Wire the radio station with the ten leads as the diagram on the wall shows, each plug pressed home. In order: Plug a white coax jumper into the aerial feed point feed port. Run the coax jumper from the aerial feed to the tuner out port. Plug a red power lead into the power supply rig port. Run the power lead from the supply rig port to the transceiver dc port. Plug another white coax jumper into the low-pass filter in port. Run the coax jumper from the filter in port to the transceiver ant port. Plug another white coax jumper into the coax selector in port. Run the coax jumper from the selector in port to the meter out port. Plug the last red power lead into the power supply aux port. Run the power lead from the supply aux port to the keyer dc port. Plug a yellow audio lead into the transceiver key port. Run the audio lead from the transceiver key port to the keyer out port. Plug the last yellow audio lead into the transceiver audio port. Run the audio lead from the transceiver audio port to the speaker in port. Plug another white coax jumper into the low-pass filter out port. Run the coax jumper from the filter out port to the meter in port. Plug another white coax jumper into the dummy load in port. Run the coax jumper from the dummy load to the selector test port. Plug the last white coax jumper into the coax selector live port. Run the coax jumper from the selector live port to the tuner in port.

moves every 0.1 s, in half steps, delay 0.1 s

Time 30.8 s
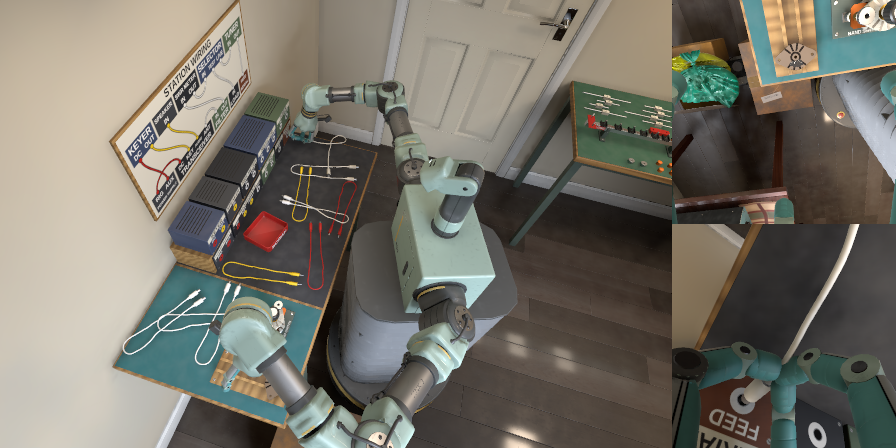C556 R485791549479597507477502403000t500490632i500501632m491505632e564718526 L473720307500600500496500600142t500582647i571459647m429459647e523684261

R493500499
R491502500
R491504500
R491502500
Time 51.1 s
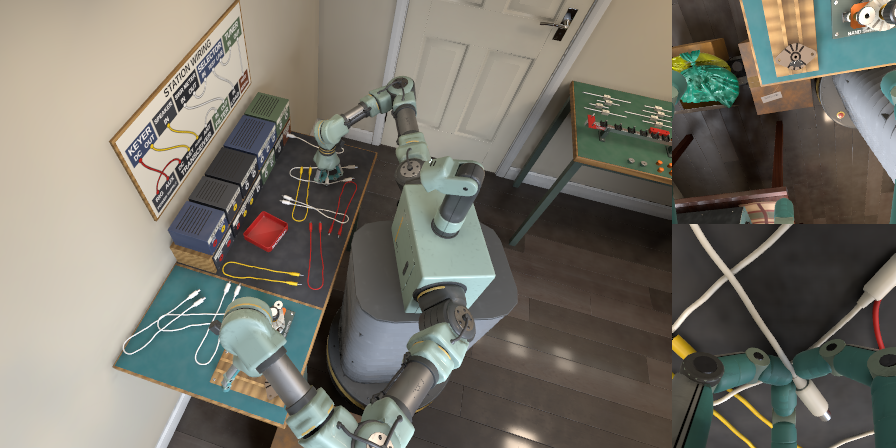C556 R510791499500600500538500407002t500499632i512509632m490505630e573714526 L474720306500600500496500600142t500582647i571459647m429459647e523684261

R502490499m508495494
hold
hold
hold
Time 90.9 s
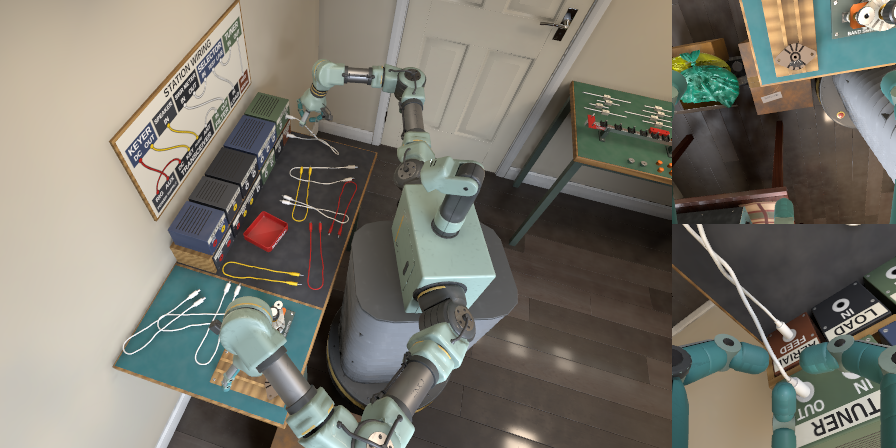C556 R491761535473596508404475487024t500480632i518510632m483510633e578704525 L473720307500600500496500600142t500582647i571459647m429459647e522684261

R508514353492512488500e472514502
R507514352492514488500
R507514352493514490500
R507516352493512490500
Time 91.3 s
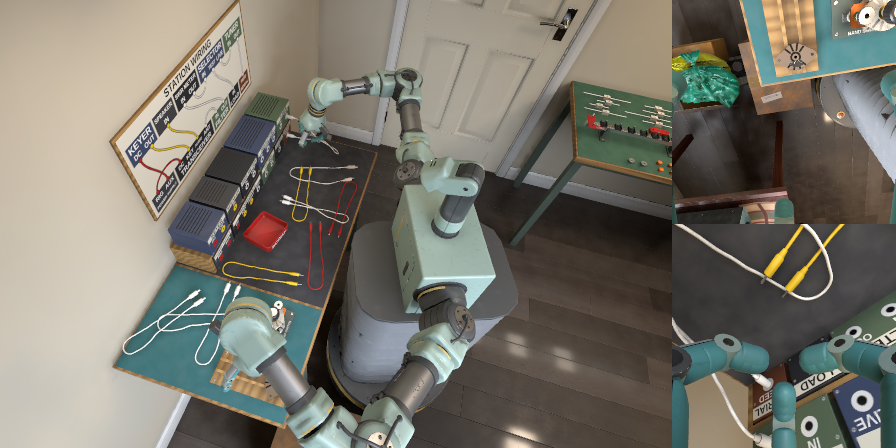C556 R492764513480598506402480494024t500480632i518510632m483510633e573707526 L473720307500600500496500600142t500582647i571459647m429459647e522684261

R507516352493512490500
R506516352493514490500
R506516352494514487500
R506516352495514489500
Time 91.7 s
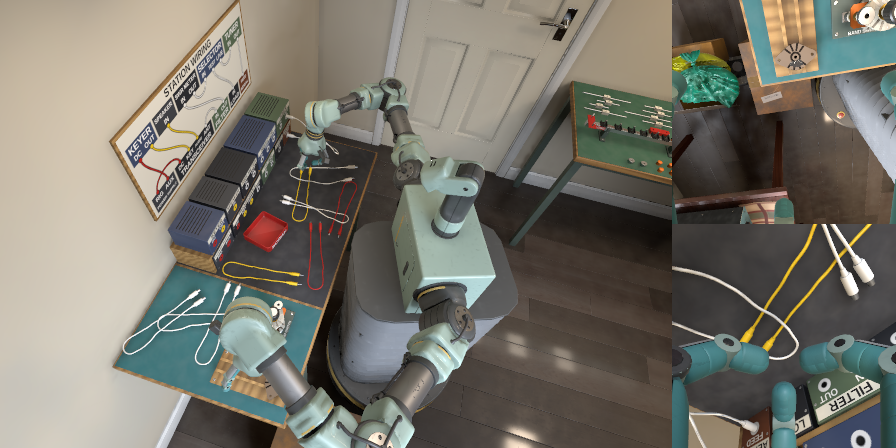C556 R494767487487599504401487502024t500480632i518510632m483510633e558720525 L473720307500600500496500600142t500582647i571459647m429459647e522684261

R506516352495512489500
R506516352495514489500
R506514354497514488500
R505514355497514488500
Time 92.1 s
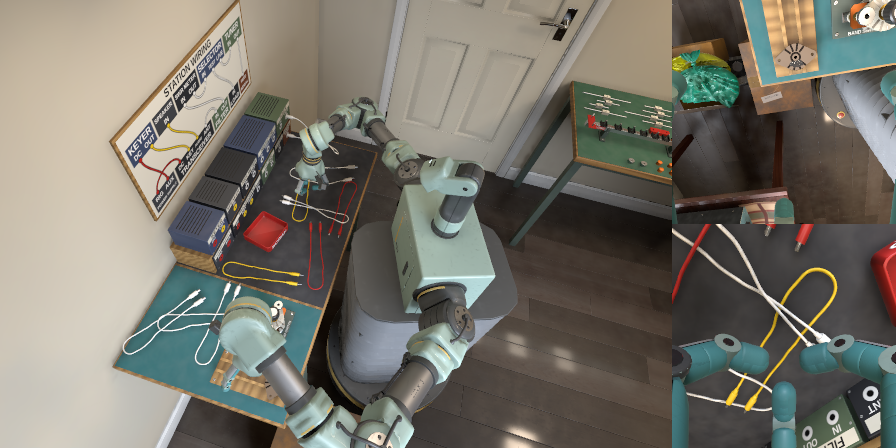C556 R494771462493600502401493510024t500480632i518510632m483510633e535731517 L473720307500600500496500600142t500582647i571459647m429459647e522684261

R505512369497512490500
R506510395496510493500
R505506428497508495500
R505502464
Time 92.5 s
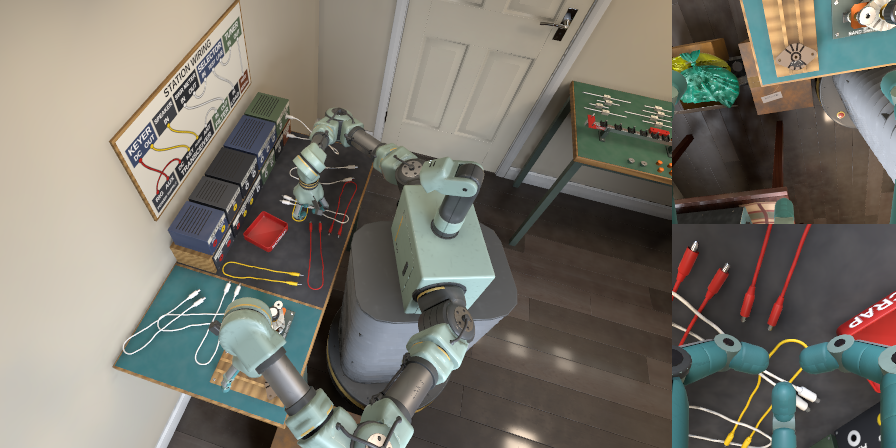C556 R495773441499600501401499516024t500480632i518510632m483510633e517732506 L473720306500600500496500600142t500582647i571459647m429459647e523684261

hold
hold
R502498499
hold
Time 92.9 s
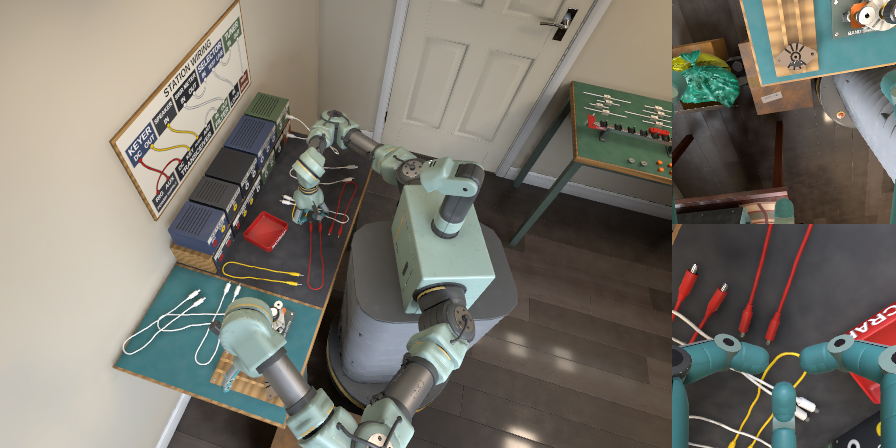C556 R495773441499600500401499517024t500480632i518510632m483510633e516732505 L473720306500600500496500600142t500582647i571459647m429459647e523684261

hold
R503508501
R503522501
R504548503500498500500e513548500
R504570505e521568498
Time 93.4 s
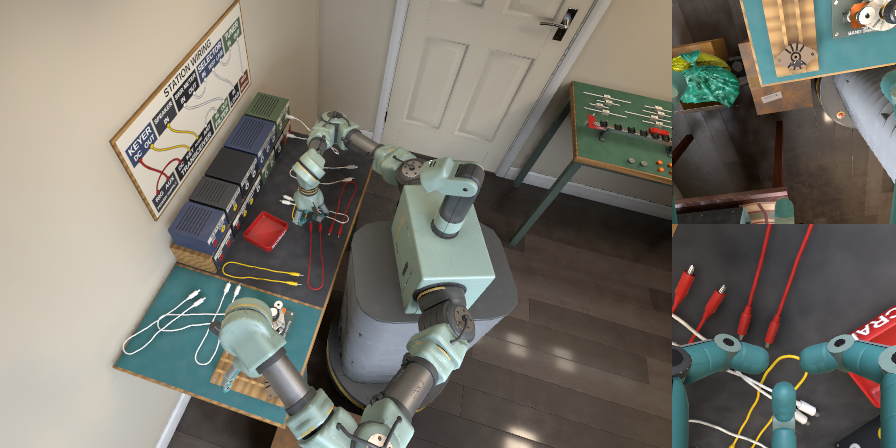C556 R495778441499600500401499516024t500480632i518510632m483510633e517735505 L473720306500600500496500600142t500582647i571459647m429459647e523684261

R504582505499498498500e528576498
R503582505499498498500e531574496
R504568503
R504554503
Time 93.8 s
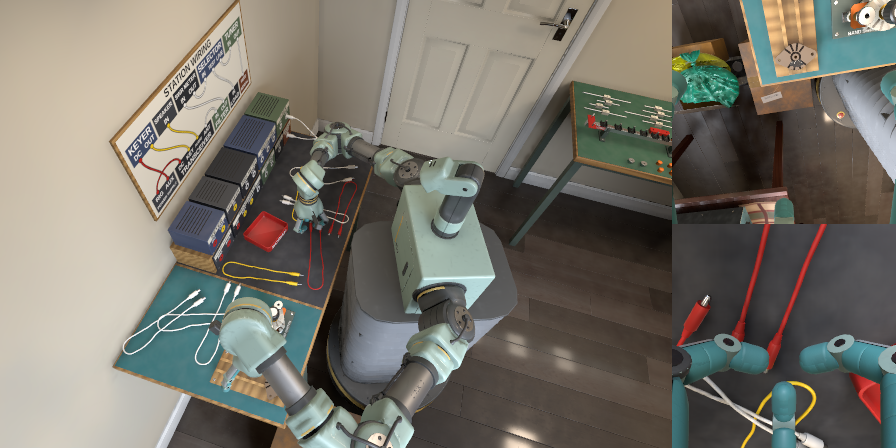C556 R496792442501600500401501515024t500480632i518510632m483510633e522747504 L473720306500600500496500600142t500582647i571459647m429459647e523684261

R503540501
R503530501
R502522499
R502514499
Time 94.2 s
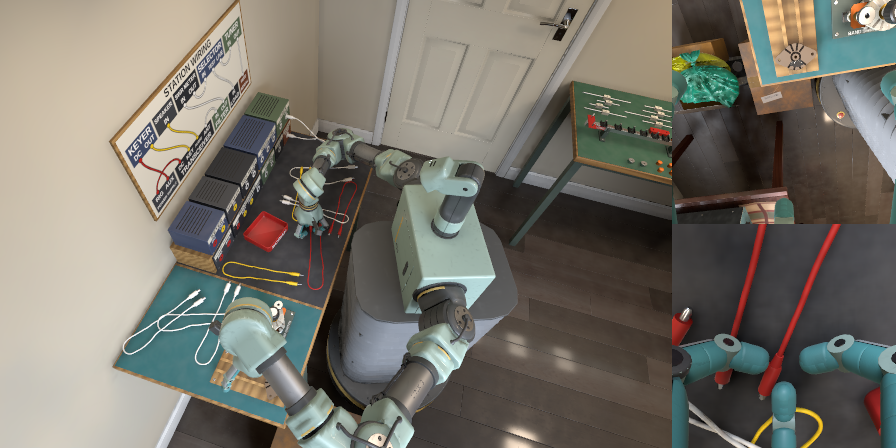C556 R496797442500600500401500515024t500480632i518510632m483510633e524752504 L473720306500600500496500600142t500582647i571459647m429459647e523684261

hold
hold
R503502501t500500501
hold
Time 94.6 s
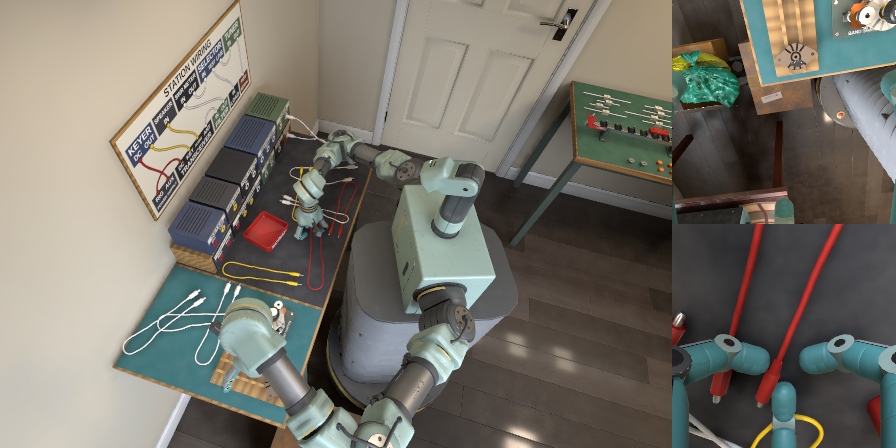C556 R495798441500600500401500515024t500481632i518510632m483510633e525753504 L473720306500600500496500600142t500582647i571459647m429459647e523684261

hold
hold
Rt500499501
Rt500504501i496497500m504498500
hold
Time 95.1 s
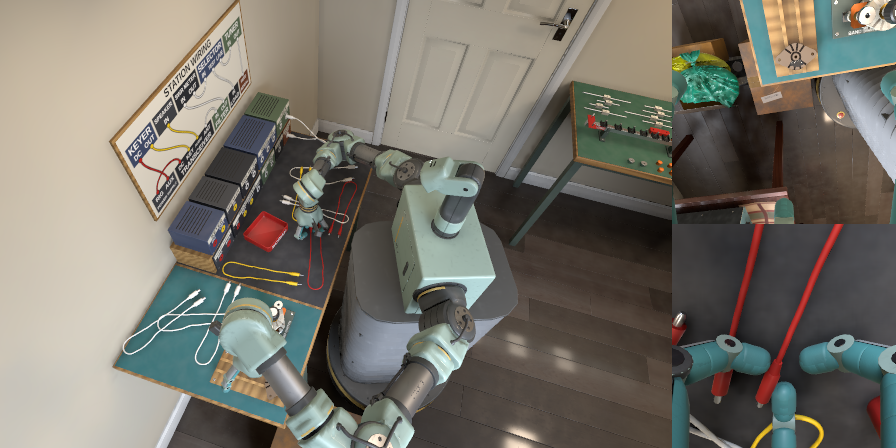C556 R495798441501600500401501515023t500481632i518510632m483510633e525753504 L473720306500600500496500600142t500582647i571459647m429459647e522684261

Rt500505500i496498500m504498500
Rt500505500i496498500m504497500
Ri496498500m504497500
Rt500499500i496498500m505497500
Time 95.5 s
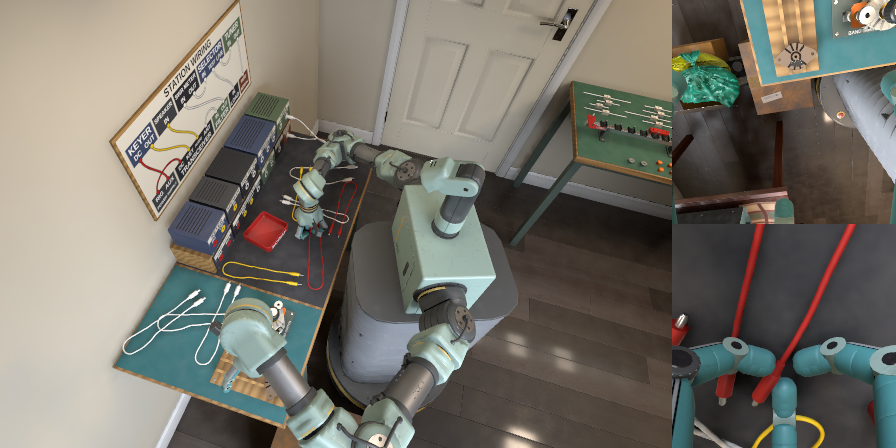C556 R496798441501600500401501515011t500487633i512507633m488507633e524753504 L474720306500600500496500600142t500582647i571459647m429459647e522684261

Ri496497500m500500499
Ri496497500
Ri496497500m498501500
Ri496498500
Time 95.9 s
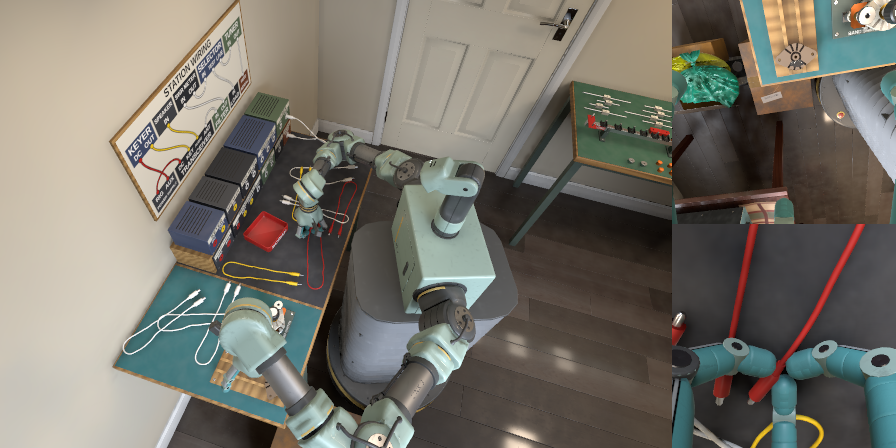C556 R495798441500600500401500515009t500485632i508504633m488507632e525753504 L473720306500600500496500600142t500582647i571459647m429459647e522684261

Ri495498500
Ri495498500
Ri499500500
Rt500503499i498499498m503498498
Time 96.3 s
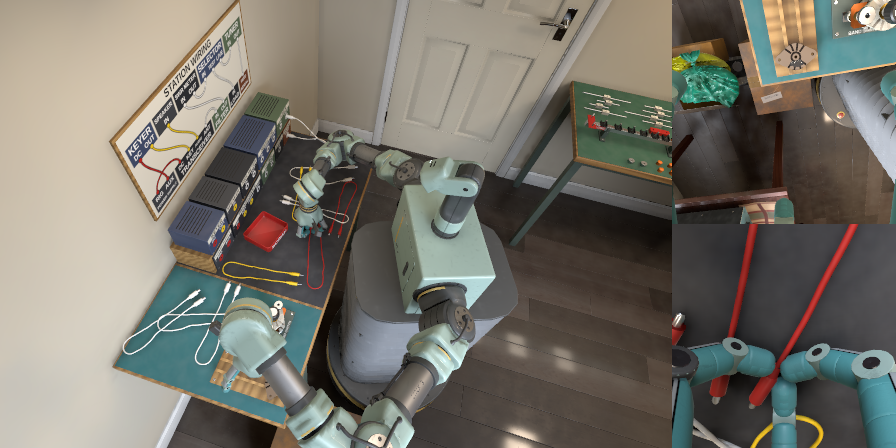C556 R495798441500600500401500515007t500484632i504503633m488507632e525753504 L473720306500600500496500600142t500582647i571459647m429459647e523684261

Rt500505498i496497496m506496497
Rt500506497i494496494m507496495
R503496501i494496495m506496496
R503492501t500505497
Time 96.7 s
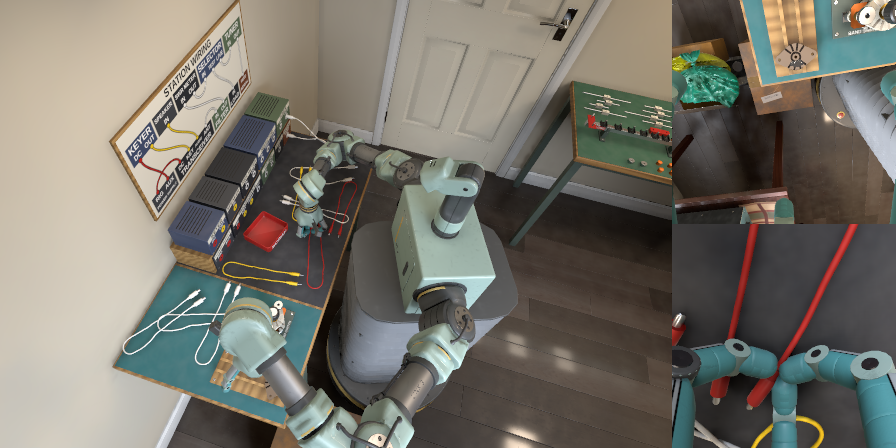C556 R496798441500600500401500515003t500486632i504503632m491506631e525753504 L473720306500600500496500600142t500582647i571459647m429459647e523684261

R503482501t500504498i495496496m503497498
R503470501t500503499i496497497m502498499
R500460500
R500452500
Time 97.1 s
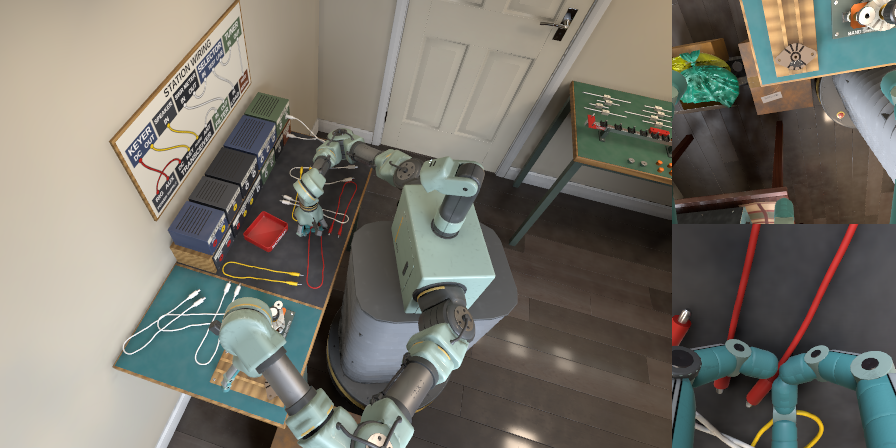C556 R496795442500600500401500515003t500486632i504503632m491506631e523750505 L473720306500600500496500600142t500582647i571459647m429459647e523684261

R500456500t500504498e485476501
Re491488500
hold
R502494499
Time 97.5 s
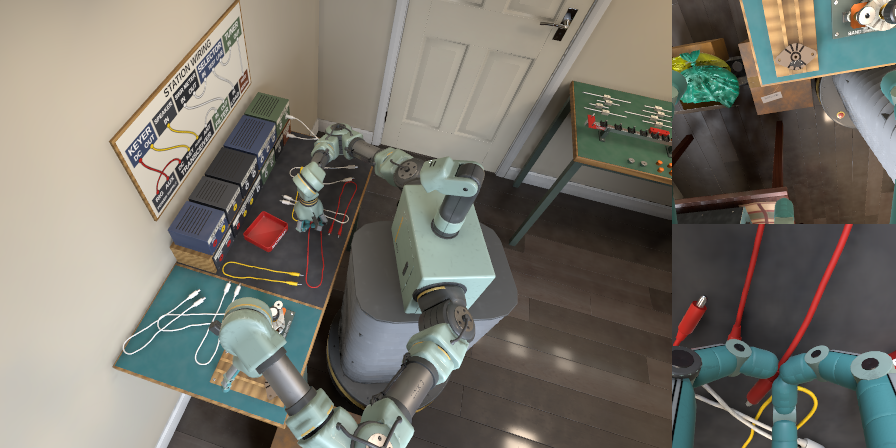C556 R496789442500600500401500515003t500486632i504503632m491506631e522746505 L473720306500600500496500600142t500582647i571459647m429459647e523684261

R502496499
hold
R502496499
R496484497
R489470496
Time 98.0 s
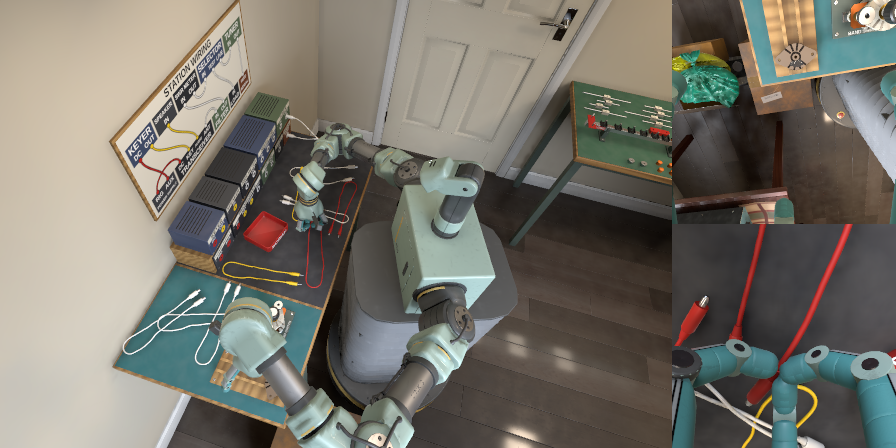C556 R495789442500600500401500515003t500486632i504503632m491506631e521746505 L473720306500600500496500600142t500582647i571459647m429459647e523684261

R476448492501494502500
R464434486502484504500
R452438479504462507500
R444456476506440513500
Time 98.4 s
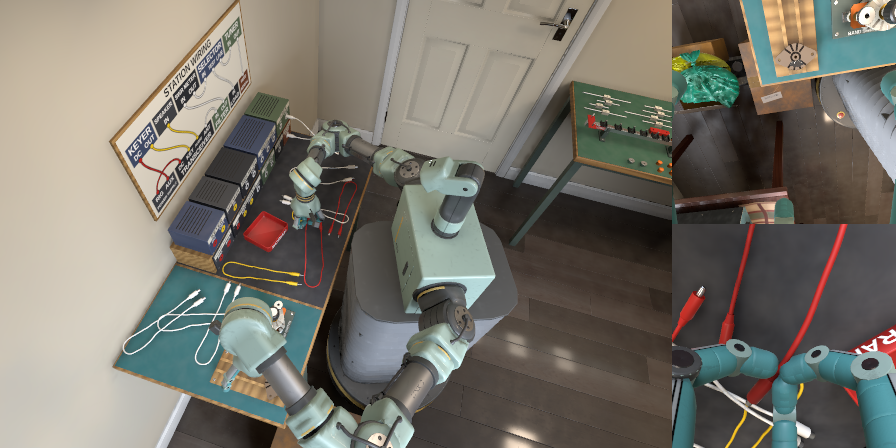C556 R490779440498600501400498506003t500486632i504503632m491506631e515739502 L473720306500600500496500600142t500582647i571459647m429459647e523684261

R438476474510420515500e457494463
R436488474512408516500e461504461
R436494474517404516500i495496497m503498498e463506460
R436496474519402515500t500505498i495496496m504497498e467514460
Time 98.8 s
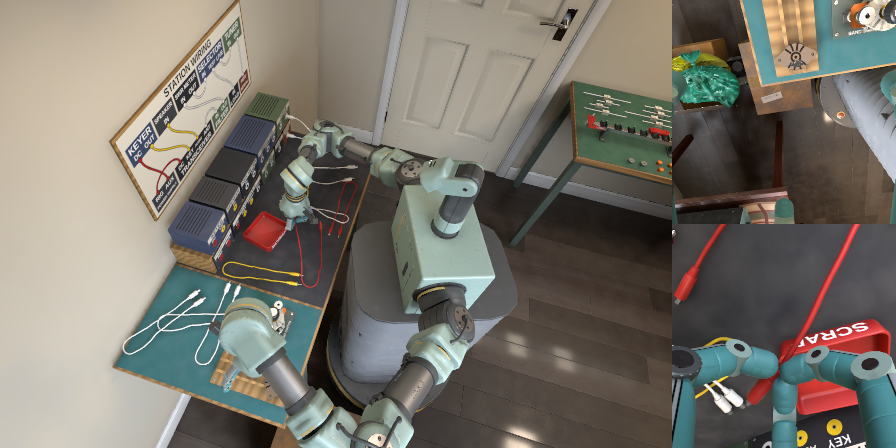C556 R480777436490599503407492464003t500486632i504503632m491506631e508738496 L473720306500600500496500600142t500582647i571459647m429459647e523684261

R436496474523402515500t500505497i494495495m505497497e469514460
R434496474525402514500t500506497i493495495e472512460
R436502478527410514500e475522459
R436512483526420512500e482528464
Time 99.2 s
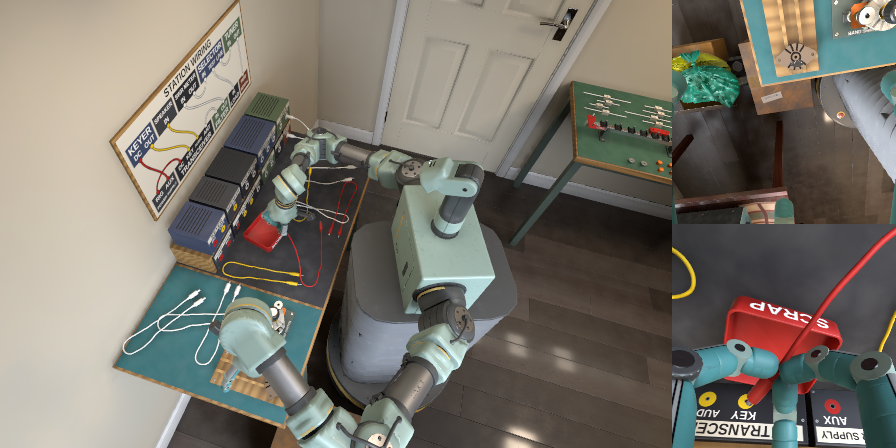C556 R466776431477597508449494414002t500487632i504503632m492505631e503740489 L473720306500600500496500600142t500582647i571459647m429459647e523684261

R436534491520442508500m505496496e493550468
R435552503512464505500
R439566512505482502500
R444564518
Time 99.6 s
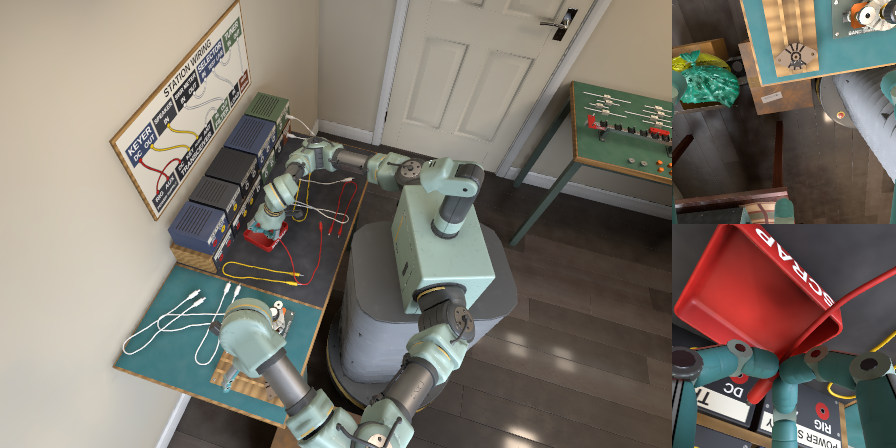C556 R455784430471595509474501404002t500487633i504503632m492505631e503750484 L473720306500600500496500600142t500582647i571459647m429459647e523684261

R455546518
R469526513
R484510508t500505497i494495495m504497497
Ri495496496m503498498
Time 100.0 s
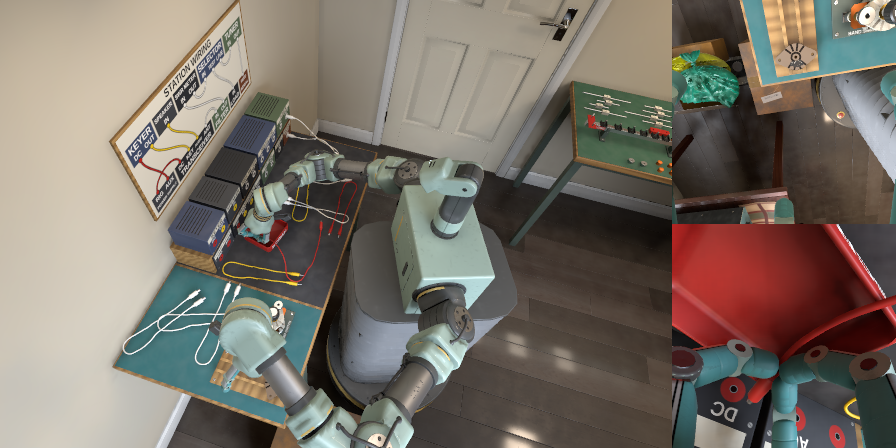C556 R448791433471595509475502403002t500487633i504503632m492505631e505756481 L473720306500600500496500600142t500582647i571459647m429459647e523684261

hold
Rt500504498
hold
hold
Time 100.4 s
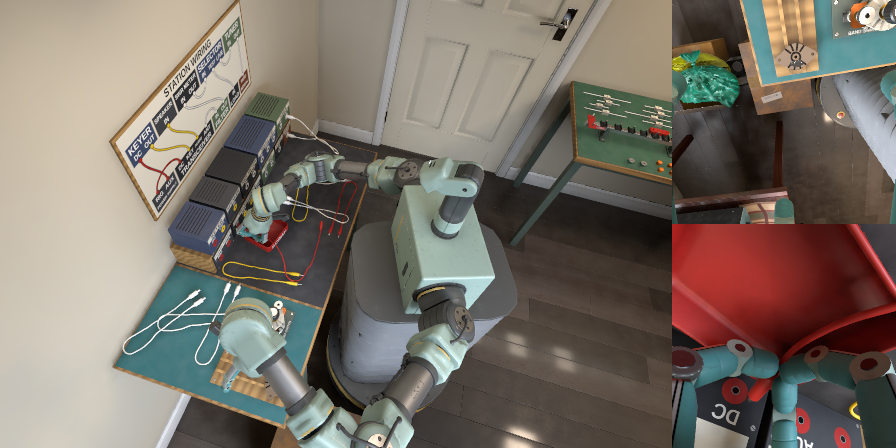C556 R448791433471595509475502403002t500487633i504503632m492505631e505757481 L473720306500600500496500600142t500582647i571459647m429459647e523684261

hold
R502498504
R501500506
R498502510
R499502512
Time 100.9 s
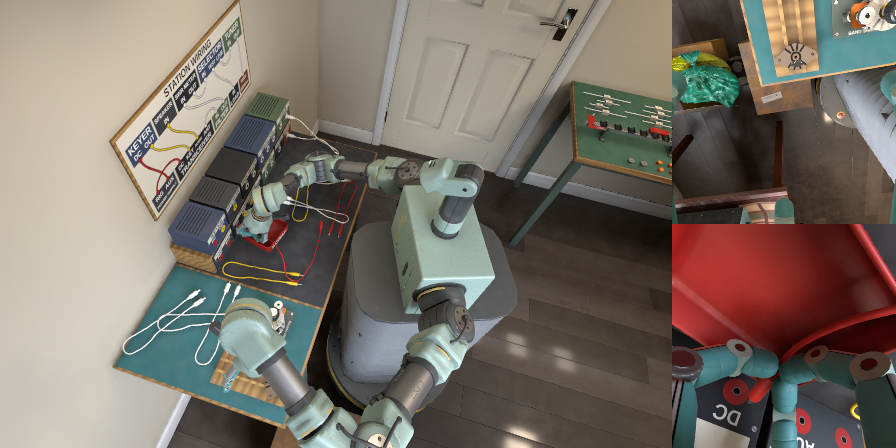C556 R448791434471595509475502403002t500487633i504503632m492505631e505757482 L473720306500600500496500600142t500582647i571459647m429459647e523684261

R500502513
R500502513
R498504514
R497504513e506514495
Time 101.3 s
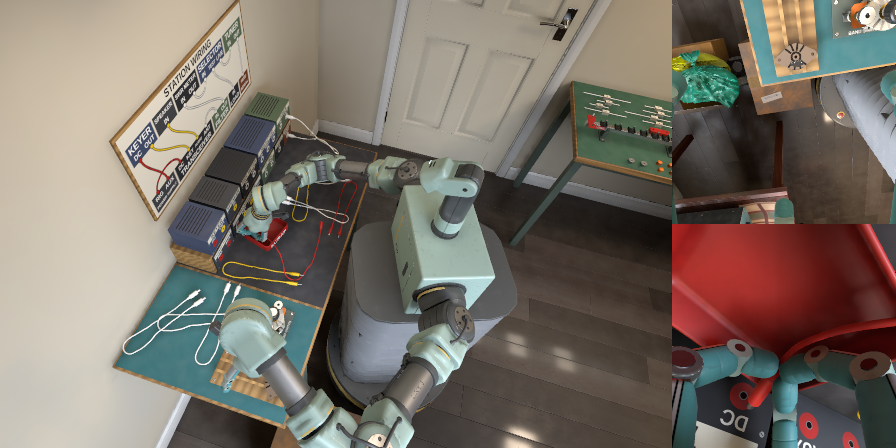C556 R447792436471595509475502403002t500487633i504503633m492505631e506758483 L473720306500600500496500600142t500582647i571459647m429459647e523684261

R495504509
R493504504
R492504502
R491506500t500505497i494495495m504497497
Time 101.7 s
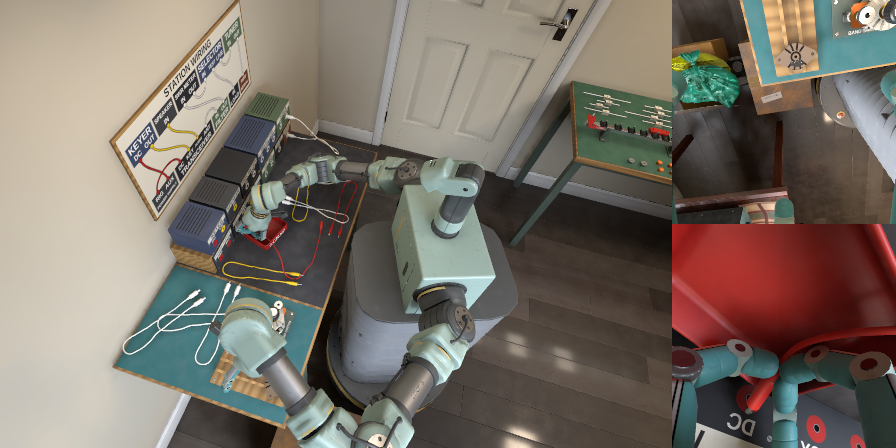C556 R446793437471595509475502403002t500487633i504503633m492505631e507759482 L474720306500600500496500600142t500582647i571459647m429459647e523684261

R491508500t500506497i493495495m505497497
R489508501i493495494
R491508500
R494506501
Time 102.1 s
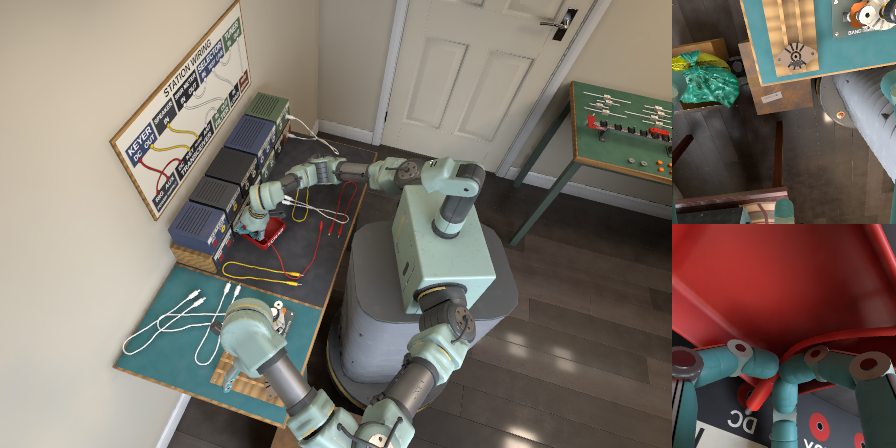C556 R444793437470595509475501403002t500487632i504503632m492505631e506760481 L474720306500600500496500600142t500582647i571459647m429459647e522684261

R496500502
R501498502500500500500
R498498501
hold
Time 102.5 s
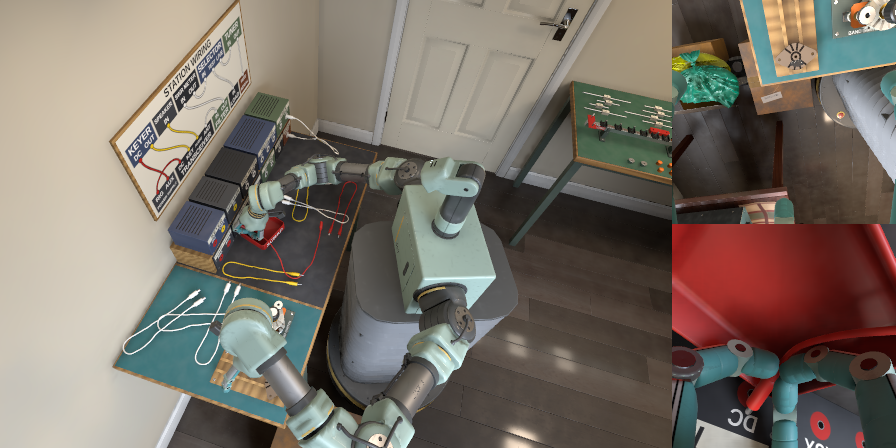C556 R444793437470595509475501403002t500487633i504503633m492505631e506760481 L473720306500600500496500600142t500582647i571459647m429459647e522684261

hold
hold
hold
R502500499501500497500
R506500499
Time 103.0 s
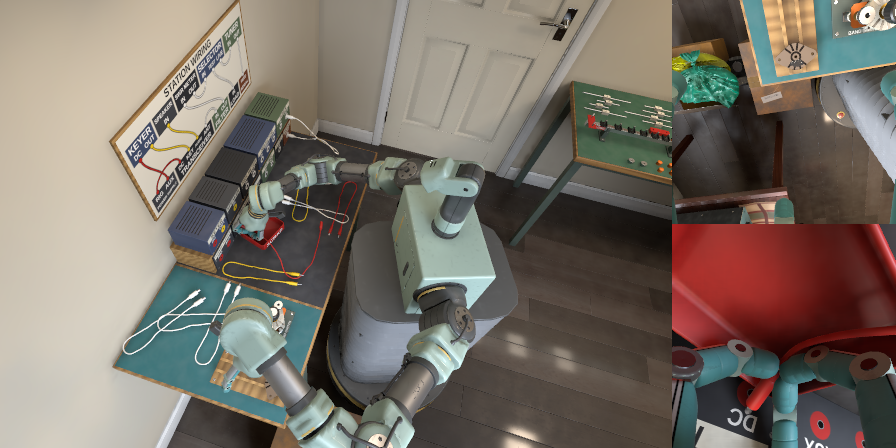C556 R444793437470595509475501403002t500487633i504503633m492505631e506759481 L474720306500600500496500600142t500582647i571459647m429459647e523684261

R512500497m505496496
R515500495502500499500
R519498493
R520494490
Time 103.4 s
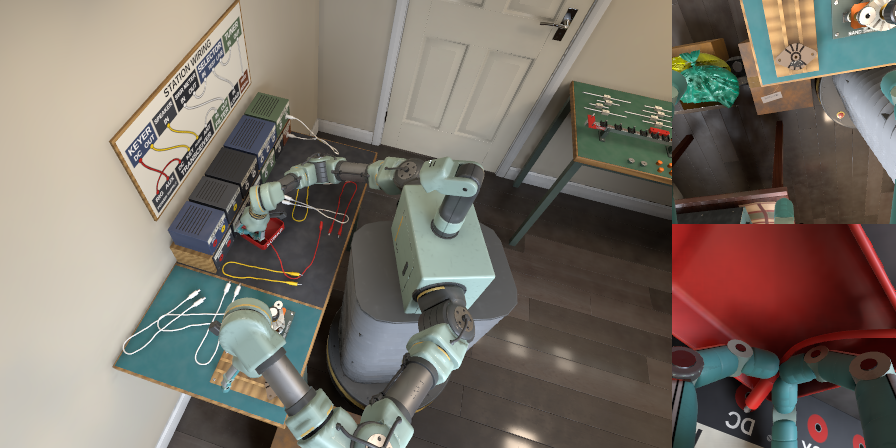C556 R446793436471595510475502403002t500487633i504503632m492505631e506759481 L473720306500600500496500600142t500582647i571459647m429459647e523684261

R515490486500502500500t500505497i494495495m504497497
R510486484t500504498i495496496m503498498
R505486484499502503500
R504488489
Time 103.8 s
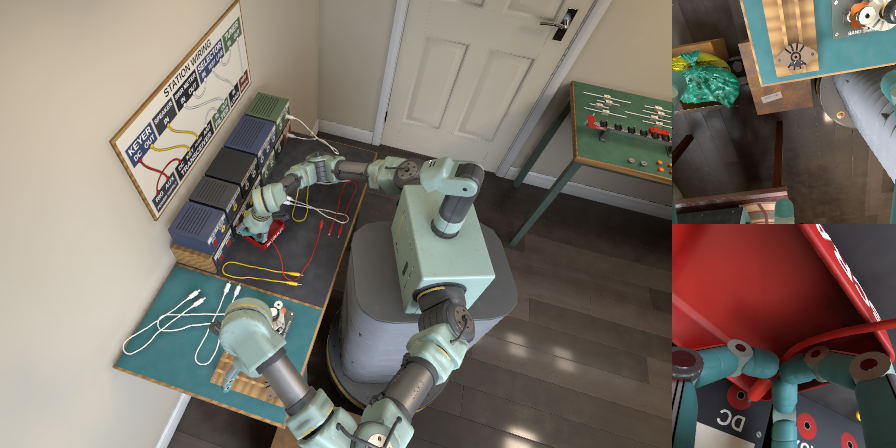C556 R447792434471595510474502404002t500487633i504503633m492505631e505757481 L473720306500600500496500600142t500582647i571459647m429459647e523684261

R504492494
hold
R502496499
R502496499
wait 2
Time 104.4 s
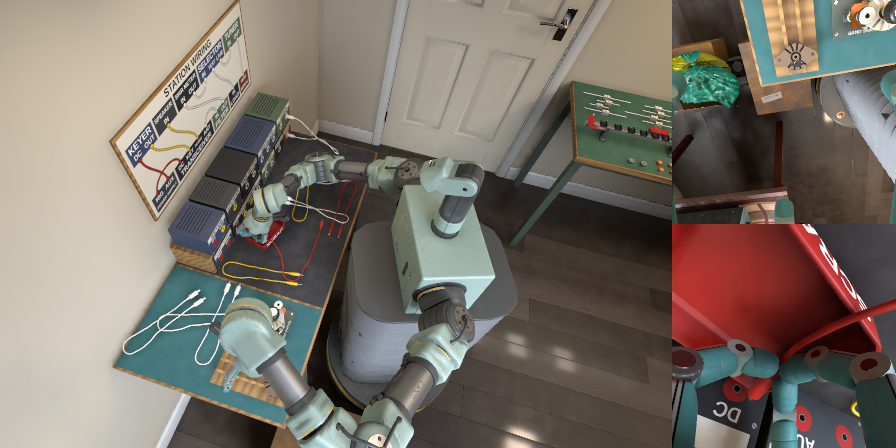C556 R448791433470595510473502404002t500487633i504503633m492505631e505757481 L473720306500600500496500600142t500582647i571459647m429459647e523684261

R503498501
R502498504
R502500508
R501502511
R499504512
R499504512
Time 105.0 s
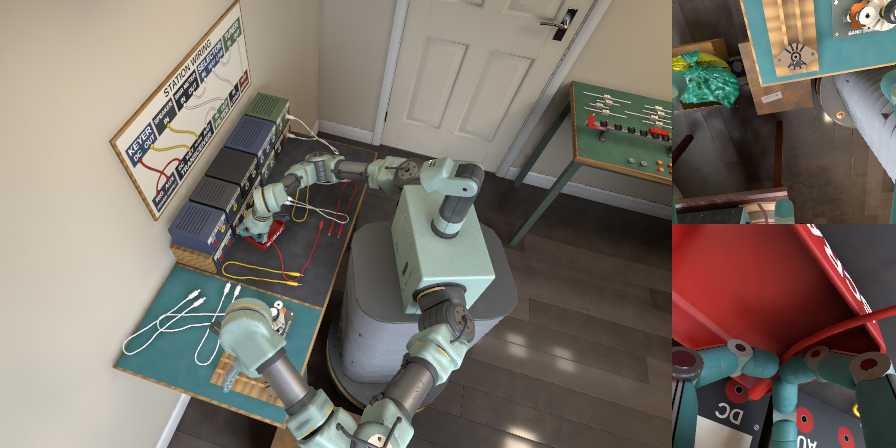C556 R447792434470595510474502404002t500487633i504503633m492505631e505757482 L473720306500600500496500600142t500582647i571459647m429459647e523684261

R500502513
R500502513
R498502510
R495504507
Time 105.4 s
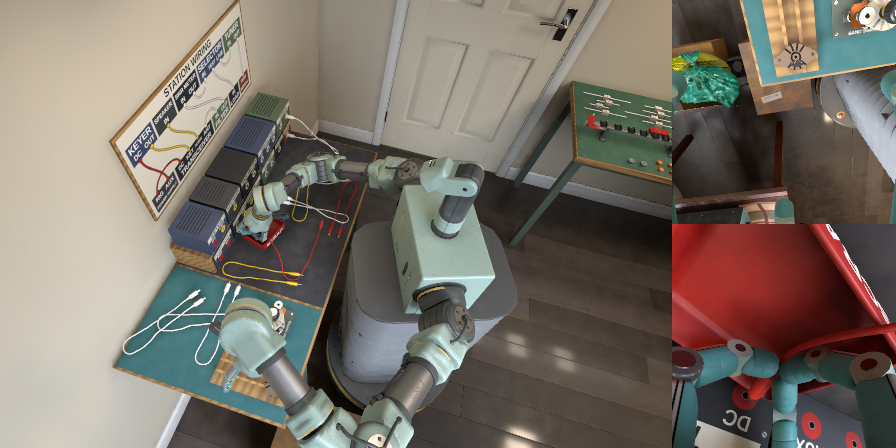C556 R447792436470595510474502404002t500487633i504503633m492505631e507758483 L473720306500600500496500600142t500582647i571459647m429459647e523684261

R493504504
R492504502
R491502500
R491502500
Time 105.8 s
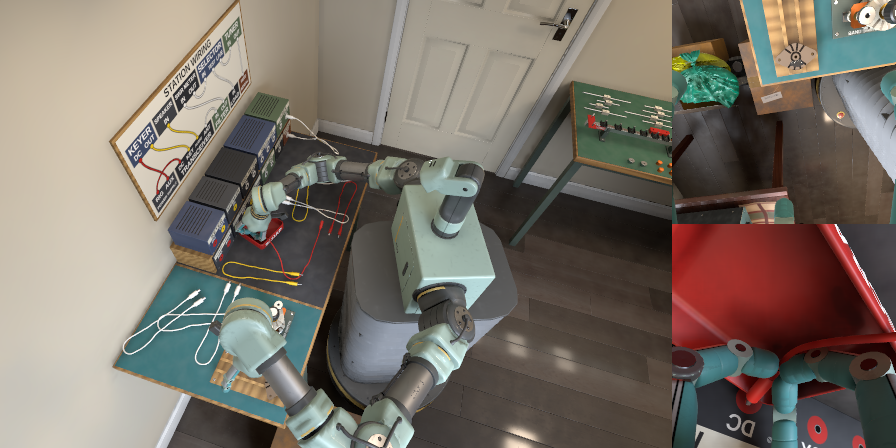C556 R445793437470595510474502404002t500487633i504503633m492505631e506759482 L473720306500600500496500600142t500582647i571459647m429459647e523684261

R491502500t500505497m504497498
R490502503i494495495m504497497
R490498503t500506496i493495494m505497496
R500498500500500500500i492495494
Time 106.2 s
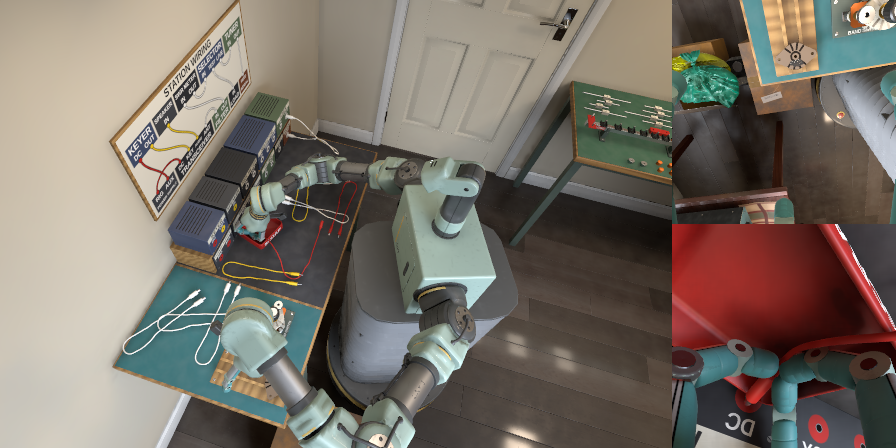C556 R445793437470595510474501404002t500487633i504503633m492505631e506759481 L474720306500600500496500600142t500582647i571459647m429459647e522684261

hold
hold
hold
hold
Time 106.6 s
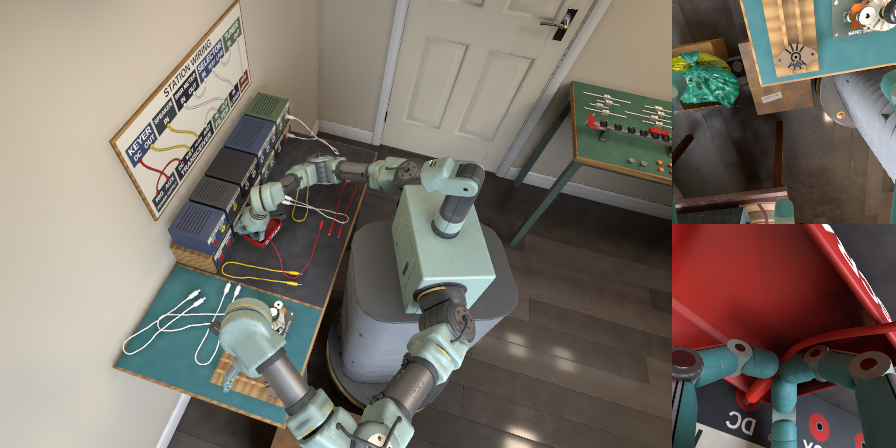C556 R445793437469595510473501404002t500487633i504503632m492505631e506759482 L473721306500600500496500600142t500582647i571459647m429459647e522684261

hold
R504500498
R508500498
R513500496
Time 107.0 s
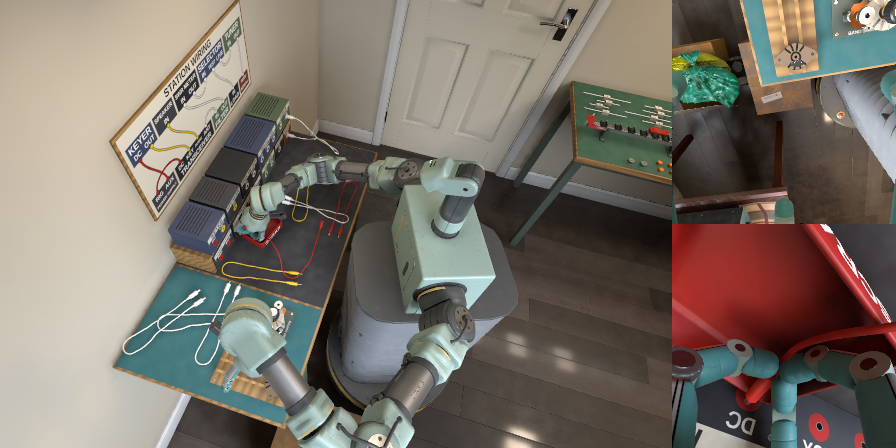C556 R445793436469595510473501404002t500487633i504503632m492505631e506759482 L473720306500600500496500600142t500582647i571459647m429459647e523684261

R518500496
R519498493
R518494491
R512488488
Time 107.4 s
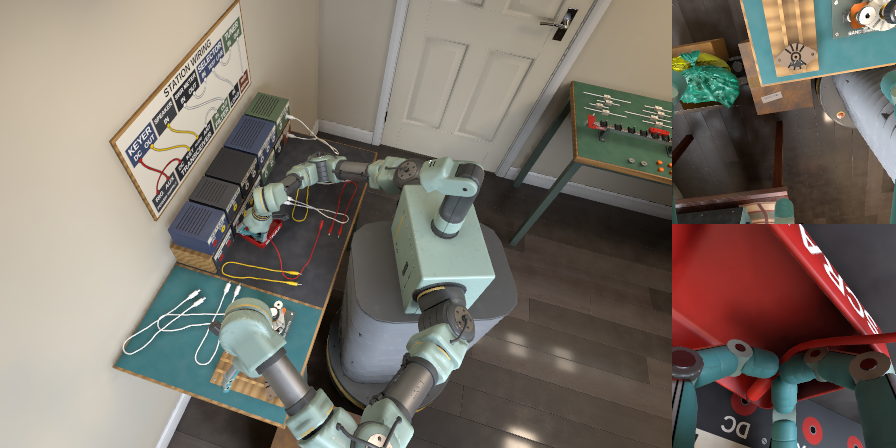C556 R448793435470595510474502404002t500487633i504503632m492505631e507759482 L473720306500600500496500600142t500582647i571459647m429459647e523684261

R506482486
R503482487
R502484490
hold
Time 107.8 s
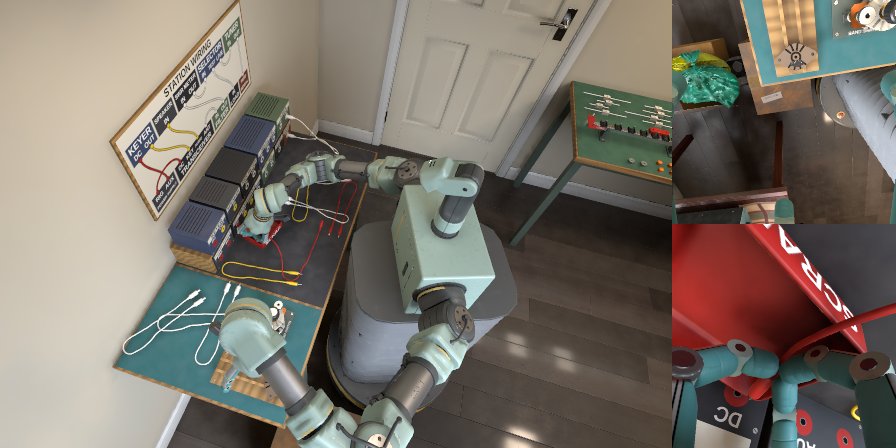C556 R448791433470595510474502404002t500487633i504503632m492505631e505757482 L473720306500600500496500600142t500582647i571459647m429459647e523684261

hold
R502496499500498500500
hold
hold
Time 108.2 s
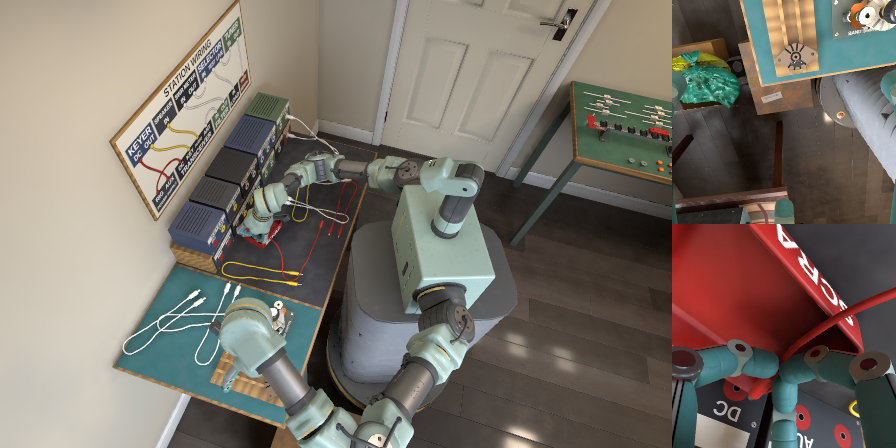C556 R448790433470595510474502403002t500487633i504503632m492505631e505756482 L473720306500600500496500600142t500582647i571459647m429459647e523684261

hold
R501498502
R502500504
R501502506
R500502509
R499502512
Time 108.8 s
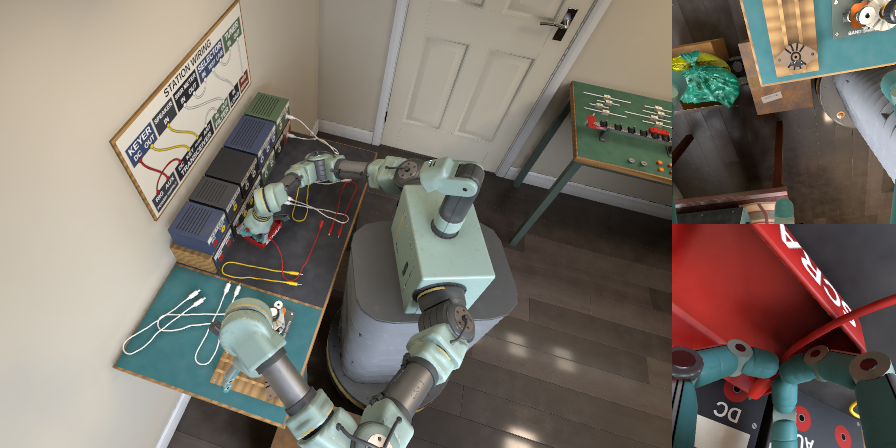C556 R448791434470595510474502403002t500487633i504503632m492505631e505757482 L473720306500600500496500600142t500582647i571459647m429459647e523684261

R498504514
R498504514
R497504513
R496502511
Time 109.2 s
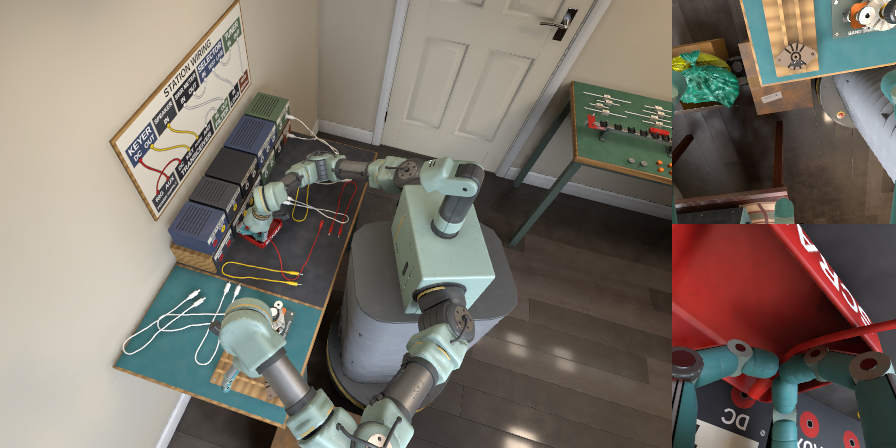C556 R447792436470595510474502403002t500487633i504503632m492505631e506757483 L473720306500600500496500600142t500582647i571459647m429459647e523684261

R495504507
R494504505
R492504502
R491502500t500505497i494495495m504497497
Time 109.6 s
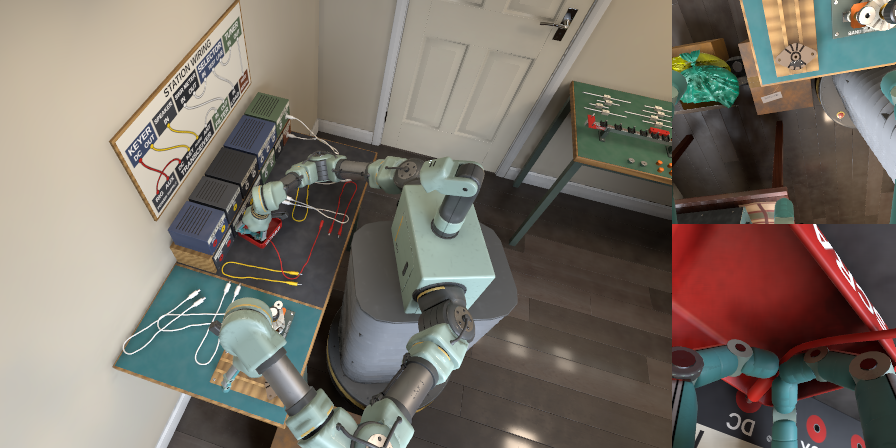C556 R446793437470595510474502403002t500487633i504503632m492505631e507758483 L473720306500600500496500600142t500582647i571459647m429459647e523684261

R491502500t500504498i495496497m503498499
R491502500
R492502502i495496496
R490500503
